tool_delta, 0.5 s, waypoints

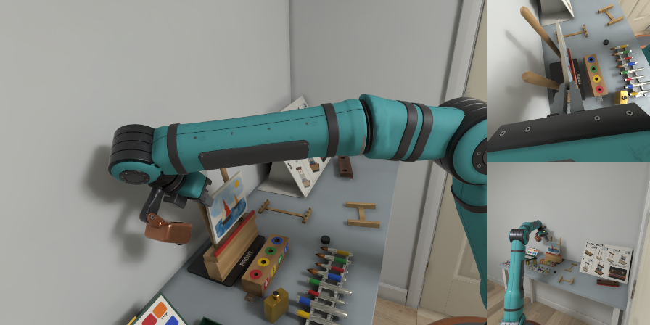R -118 361 597, 35 77 54, 88 -7 -48, 7. Camera 588, -4 42 91, 100 8 0

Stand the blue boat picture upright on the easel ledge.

R485494520497500498493
